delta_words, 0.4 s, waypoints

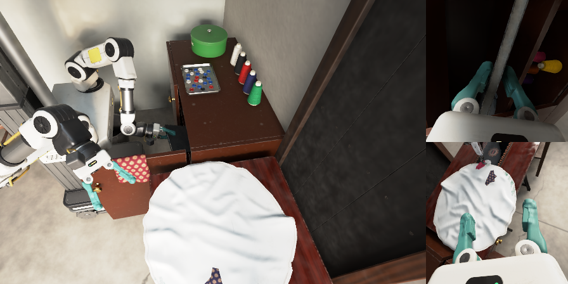R -190 492 227, 61 59 -54, -67 2 -74, 72. L -138 846 682, 95 31 6, -31 95 -4, 12. Camera 1514, 5 79 61, 100 -7 0

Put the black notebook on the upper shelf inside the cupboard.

R right 0 L right 33 down 85 away 14 tipaway 1 cw 5 tipright 16 close 12
